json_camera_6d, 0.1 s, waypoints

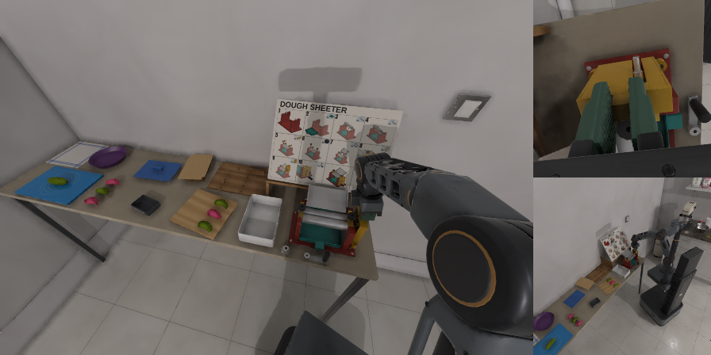R 317 114 613, 25 74 63, -22 67 -70, 15. Base. Head 33 44. Camera 669, 0 -72 -69
{"arm": {"position": [0.317, 0.114, 0.613], "rotation": [0.943, -0.034, -0.332, -0.224, 0.674, -0.704], "gripper": 0.015}, "base": [0.000, 0.000, 0.000], "head": [0.580, 0.766]}

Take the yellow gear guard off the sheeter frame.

{"arm": {"position": [0.351, 0.117, 0.596], "rotation": [0.942, -0.035, -0.333, -0.223, 0.674, -0.704], "gripper": 0.000}, "base": [0.000, 0.000, 0.000], "head": [0.571, 0.766]}
